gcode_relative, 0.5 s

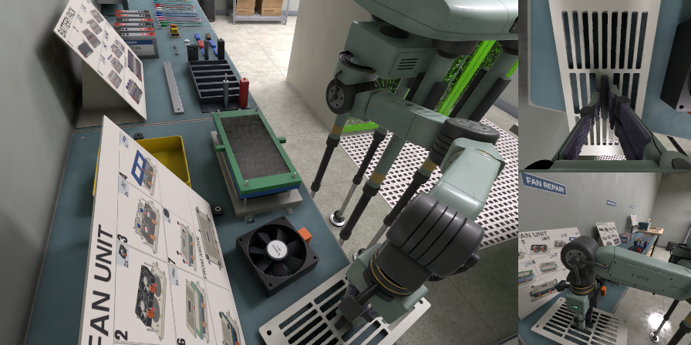R 515 533 31, 0 0 -100, 26 -97 0, 11. Base. Camera 768 625 513, -29 -65 -70, -94 31 9

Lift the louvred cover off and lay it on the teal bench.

G91 G1 X-0.1 Y0.4 Z-4.2 A0.0 B0.0 C0.0 S37.7
